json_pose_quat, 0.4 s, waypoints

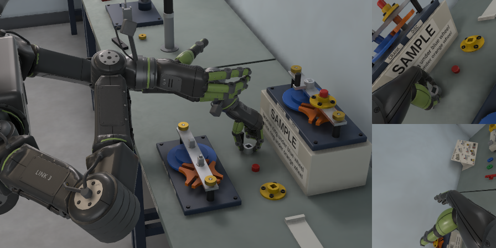R 489 -225 482, 90 44 4, 43 -88 -21, 96, tips 15 -12 123, 21 106 124, 4 106 125, -13 107 122, -28 104 102. L 679 101 17, 0 0 -100, -92 38 0, 10, tips 15 -30 124, 16 -66 125, 6 -44 67, -10 -40 59, -21 -40 54. Base. Camera 143 -1241 1027, 22 81 -54, 96 -26 -1
{"right": {"position": [0.489, -0.225, 0.482], "rotation": [0.236, -0.689, -0.082, -0.680], "gripper": 0.096, "thumb": [0.015, -0.012, 0.123], "index": [0.021, 0.106, 0.124], "middle": [0.004, 0.106, 0.125], "ring": [-0.013, 0.107, 0.122], "little": [-0.028, 0.104, 0.102]}, "left": {"position": [0.679, 0.101, 0.017], "rotation": [0.002, -0.556, 0.831, 0.001], "gripper": 0.010, "thumb": [0.015, -0.030, 0.124], "index": [0.016, -0.066, 0.125], "middle": [0.006, -0.044, 0.067], "ring": [-0.010, -0.040, 0.059], "little": [-0.021, -0.040, 0.054]}, "base": [0.000, 0.000, 0.000]}

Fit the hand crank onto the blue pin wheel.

{"right": {"rotation": [0.236, -0.689, -0.083, -0.680]}, "left": {"position": [0.669, 0.129, 0.054], "rotation": [0.002, -0.605, 0.797, 0.002], "gripper": 0.000, "thumb": [0.017, -0.050, 0.117], "index": [0.018, -0.047, 0.119], "middle": [0.006, -0.044, 0.064], "ring": [-0.010, -0.041, 0.057], "little": [-0.021, -0.041, 0.051]}}
